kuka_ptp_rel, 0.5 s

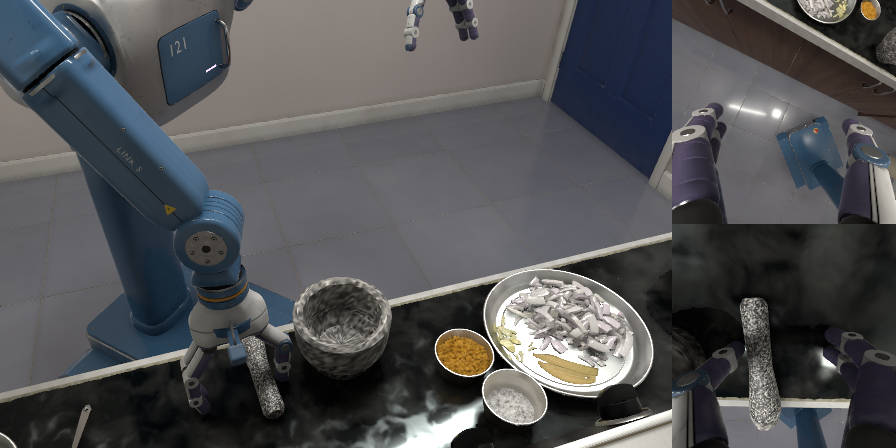R joints 142 32 109 -62 -31 163, 516 -383 21, 13 -12 -98, -66 -75 1, 89, tips 0 -53 146, 12 53 147, -12 53 147. L joints 172 16 109 1 -44 62, 537 232 269, 31 -26 -91, -40 -91 13, 126, tips 0 75 145, 12 -74 147, -12 -74 147. Torso joints 686. Camera 819 -691 646, -36 67 -65, 88 47 0

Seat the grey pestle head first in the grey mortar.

R: PTP_REL {A1 -0.04, A2 0.53, A3 -0.36, A4 -0.04, A5 -0.29, A6 -0.15}
R: GRIP(72.2)
R: SET_thumb({thumb_x 0.0, thumb_y 4.0, thumb_z 0.0})
R: SET_index({index_x 0.0, index_y -5.2, index_z 0.0})
R: SET_middle({middle_x 0.0, middle_y -5.2, middle_z 0.0})
